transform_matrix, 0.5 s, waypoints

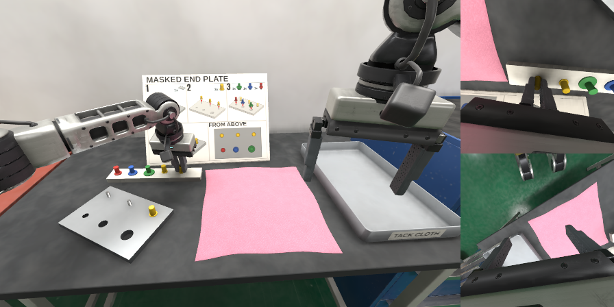R 392 -95 1030, 0 0 -100, 0 100 0, 110. L 575 289 854, 23 2 -97, -11 99 0, 12. Base. Camera 127 22 1214, 82 21 -53, 24 -97 0
right matrix: -1.000 0.000 -0.001 0.392 0.000 1.000 0.001 -0.095 0.001 0.001 -1.000 1.030; gripper: 0.110
left matrix: -0.968 -0.115 0.225 0.575 -0.112 0.993 0.023 0.289 -0.226 -0.003 -0.974 0.854; gripper: 0.012
base: 0.000 0.000 0.000

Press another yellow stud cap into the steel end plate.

left matrix: -0.966 -0.133 0.223 0.564 -0.130 0.991 0.028 0.294 -0.225 -0.002 -0.974 0.895; gripper: 0.011
